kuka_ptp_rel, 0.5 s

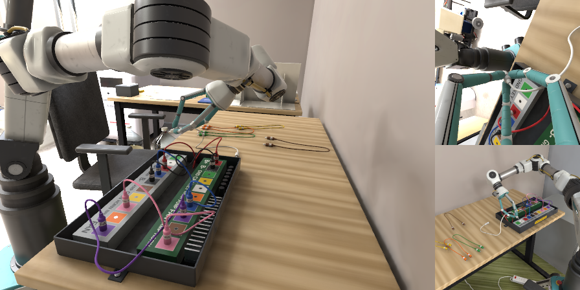R joints 126 60 -123 97 -36 92 -104, 426 -184 113, -59 47 -66, 39 -55 -74, 8, tips 0 -11 198, 9 3 199, -10 3 199. Torso joints 151. Base. Camera 186 -887 346, 44 82 -36, 89 -46 2

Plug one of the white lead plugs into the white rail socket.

PTP_REL {A1 17.93, A2 -5.84, A3 -0.34, A4 14.38, A5 -17.60, A6 2.05, A7 48.74}
GRIP(8.5)
SET_thumb({thumb_x 0.0, thumb_y 2.1, thumb_z -1.1})
SET_index({index_x -3.0, index_y -2.0, index_z -1.0})
SET_middle({middle_x 3.1, middle_y -1.3, middle_z -1.2})
